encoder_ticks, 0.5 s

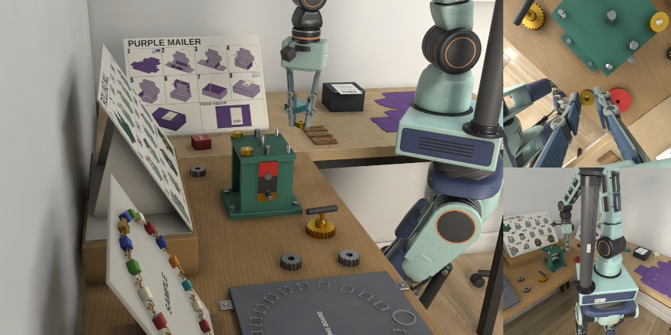R joints -31 9 6 127 -1 44 -60, 316 214 186, 0 0 -100, 99 15 0, 24. Torso joints 389. Base. Camera -116 1446 633, 37 -83 -41, -91 -42 3
1693,2148,2116,3495,2032,2548,1361,24,389,0,0,2048

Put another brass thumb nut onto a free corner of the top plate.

1718,2209,2166,3368,2009,2614,1061,1,389,0,0,2048
